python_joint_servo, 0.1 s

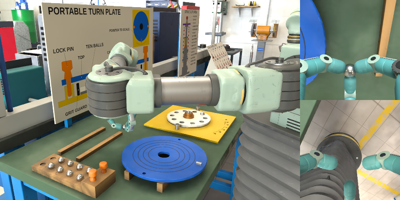R joints 119 68 -97 129 -111 122 -14, 342 -313 169, 0 0 -100, -83 -56 0, 40, tips 0 -28 133, 24 14 133, -24 13 133. L joints 87 71 -82 108 -129 117 56, 430 413 62, 0 0 -100, 52 86 0, 14, tips 0 16 132, 14 -8 132, -12 -7 132. Torso joints 291. Base. Camera -299 743 424, 82 -48 -31, -50 -87 1
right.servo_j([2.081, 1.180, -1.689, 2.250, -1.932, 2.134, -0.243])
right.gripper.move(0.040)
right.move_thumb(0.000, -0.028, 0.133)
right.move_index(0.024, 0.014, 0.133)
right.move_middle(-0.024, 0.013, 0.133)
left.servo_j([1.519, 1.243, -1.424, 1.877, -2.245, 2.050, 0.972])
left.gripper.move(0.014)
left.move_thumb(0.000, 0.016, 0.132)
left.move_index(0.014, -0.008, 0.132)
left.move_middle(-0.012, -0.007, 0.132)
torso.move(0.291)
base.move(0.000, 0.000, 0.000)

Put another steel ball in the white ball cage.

right.move_thumb(0.000, -0.029, 0.132)
right.move_middle(-0.025, 0.014, 0.133)
left.servo_j([1.493, 1.116, -1.386, 1.980, -2.253, 2.075, 1.197])
left.gripper.move(0.000)
left.move_thumb(0.000, 0.011, 0.129)
left.move_index(0.008, -0.002, 0.128)
left.move_middle(-0.007, -0.004, 0.128)
